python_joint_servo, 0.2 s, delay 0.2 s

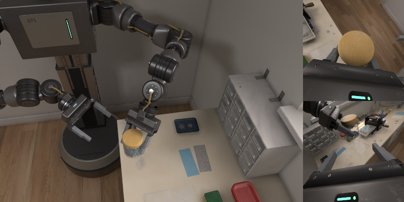R joints 67 5 -65 96 -37 -43 -98, 597 177 339, 58 73 -37, 78 -62 0, 110. L joints 86 48 -71 84 -64 1 -98, 690 293 326, 50 -45 -74, -67 -74 0, 69. Torso joints 840. Camera 1135 279 1084, -64 11 -76, 16 99 1
right.servo_j([1.168, 0.079, -1.135, 1.682, -0.637, -0.755, -1.713])
right.gripper.move(0.110)
left.servo_j([1.506, 0.839, -1.239, 1.464, -1.120, 0.017, -1.703])
left.gripper.move(0.069)
torso.move(0.840)

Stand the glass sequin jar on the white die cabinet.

right.servo_j([1.170, 0.077, -1.135, 1.683, -0.640, -0.758, -1.710])
left.servo_j([1.504, 0.871, -1.231, 1.488, -1.124, 0.010, -1.685])
left.gripper.move(0.059)
